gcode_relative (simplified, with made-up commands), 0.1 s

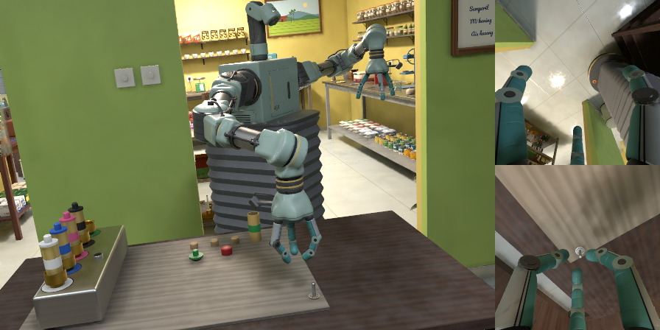R 471 -622 116, 0 1 -100, 39 92 1, 31, tips 0 -24 147, 20 12 147, -20 12 146. L 304 439 338, 0 0 -100, 53 -85 0, 142, tips 0 82 147, 71 -41 147, -71 -41 147. Base. Camera 957 -1460 561, -56 79 -23, 83 56 -10

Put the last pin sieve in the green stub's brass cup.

T1 G91 G1 X8.0 Y2.8 Z-9.9 A0.1 B0.0 C0.7 S30.9
